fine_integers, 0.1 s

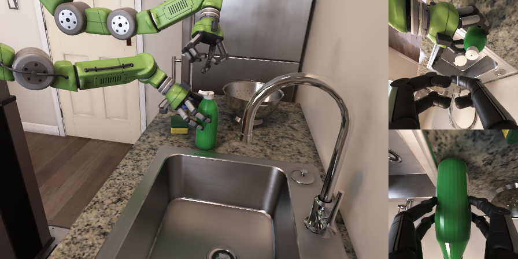R 661 115 274, 81 0 -59, 0 100 0, 52, tips 19 -34 146, 18 34 146, -18 36 147, -18 -37 146. L 649 96 442, 2 -57 -82, 85 44 -29, 0, tips 0 0 147, 18 -11 108, -18 -11 108, -18 11 108. Camera 770 -736 671, -15 88 -46, 98 19 4
66113,11508,27404,13,22038,-34,5186,1851,-3379,14582,1842,3406,14588,-1842,3634,14653,-1842,-3713,14647,64855,9592,44219,13246,23965,-7342,0,32,-13,14682,1843,-1131,10809,-1842,-1121,10818,-1842,1122,10821

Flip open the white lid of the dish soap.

66264,11462,27662,11,21991,-19,3686,1859,-2465,14453,1842,1952,14312,-1842,2090,14365,-1842,-2145,14355,64971,9989,44216,13188,23989,-7341,0,8,67,14706,1842,-1116,10792,-1842,-1124,10782,-1842,1128,10788
